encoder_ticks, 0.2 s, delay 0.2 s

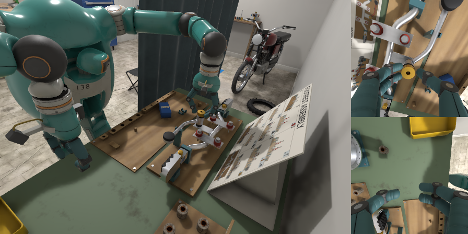R joints 97 80 -80 113 101 -83 -124, 428 -268 993, -1 0 -100, -100 6 1, 34, tips 0 -26 130, 12 25 131, -12 25 130. L joints 96 49 -74 80 94 -90 67, 546 148 972, 0 0 -100, -96 -28 0, 28, tips 0 23 145, 12 -22 146, -12 -22 147. Torso joints 472. Base. Camera 762 -406 1346, -41 71 -57, 83 55 9
3148,2956,1141,3330,3203,1098,642,34,0,-26,130,12,25,131,-12,25,130,3136,2600,1212,2954,3114,1028,2816,28,0,23,145,12,-22,146,-12,-22,147,472,0,0,2048

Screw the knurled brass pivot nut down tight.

3148,2955,1141,3329,3202,1099,642,34,0,-26,129,12,25,131,-12,25,130,3139,2599,1203,2952,3117,1037,3394,28,0,23,145,12,-21,146,-12,-23,147,472,0,0,2048
